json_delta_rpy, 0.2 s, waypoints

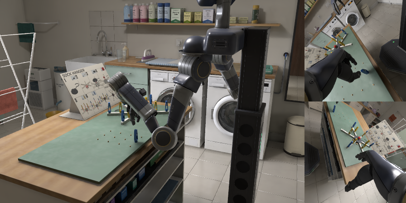R 270 -405 171, 0 1 -100, 71 71 1, 96, tips 15 -12 123, 21 106 124, 4 106 125, -13 107 122, -28 104 102. L 359 192 122, 0 0 -100, 1 100 0, 13, tips 15 -27 124, 15 -67 126, 6 -43 74, -10 -40 66, -22 -39 60. Base. Camera -257 1281 603, 42 -86 -30, -90 -44 -1

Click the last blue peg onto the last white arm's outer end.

{"right": {"position": {"x": 0.5, "y": 3.5, "z": 1.2}, "rotation": {"roll": -0.1, "pitch": 0.0, "yaw": 0.0}}, "left": {"position": {"x": 0.5, "y": 3.3, "z": -0.8}, "rotation": {"roll": -0.1, "pitch": 0.0, "yaw": 0.1}, "thumb": {"thumb_x": 0.0, "thumb_y": -0.3, "thumb_z": 0.0}, "index": {"index_x": -0.1, "index_y": 0.4, "index_z": -0.1}, "middle": {"middle_x": 0.1, "middle_y": -0.3, "middle_z": -0.2}, "ring": {"ring_x": 0.0, "ring_y": 0.0, "ring_z": -0.1}, "little": {"little_x": 0.3, "little_y": -0.1, "little_z": -0.4}}}
